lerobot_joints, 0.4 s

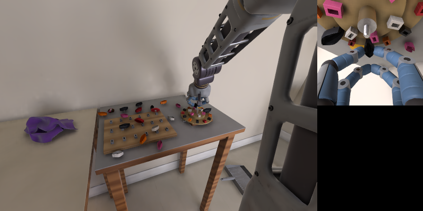R joints 20 7 118 -16 22 -68, 827 -217 51, 49 -29 -83, 50 87 -1, 12, tips 18 -16 146, 18 13 146, -18 6 143, -18 -4 143. Torso joints 125. Base. Head -19 28. Camera 327 160 344, 83 -29 -47, -33 -94 0
{"j1.pos": 20.2, "j2.pos": 6.6, "j3.pos": 118.4, "j4.pos": -15.9, "j5.pos": 21.8, "j6.pos": -67.6, "grip.pos": 10, "thumb_x.pos": 18.3, "thumb_y.pos": -15.6, "thumb_z.pos": 145.7, "index_x.pos": 18.4, "index_y.pos": 12.9, "index_z.pos": 145.8, "middle_x.pos": -18.4, "middle_y.pos": 6.3, "middle_z.pos": 143.4, "ring_x.pos": -18.4, "ring_y.pos": -3.5, "ring_z.pos": 143.4, "t1.pos": 124.9, "forward.pos": 0.0, "left.pos": 0.0, "turn_left.pos": 0.0, "pan.pos": -19.1, "tilt.pos": 28.0}

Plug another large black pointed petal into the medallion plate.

{"j1.pos": 20.2, "j2.pos": 6.9, "j3.pos": 118.7, "j4.pos": -16.1, "j5.pos": 21.3, "j6.pos": -67.3, "grip.pos": 0, "thumb_x.pos": 18.3, "thumb_y.pos": 2.5, "thumb_z.pos": 137.6, "index_x.pos": 18.4, "index_y.pos": -13.1, "index_z.pos": 132.8, "middle_x.pos": -18.4, "middle_y.pos": -13.7, "middle_z.pos": 132.4, "ring_x.pos": -18.4, "ring_y.pos": 16.5, "ring_z.pos": 131.4, "t1.pos": 124.9, "forward.pos": 0.0, "left.pos": 0.0, "turn_left.pos": 0.0, "pan.pos": -19.1, "tilt.pos": 28.0}
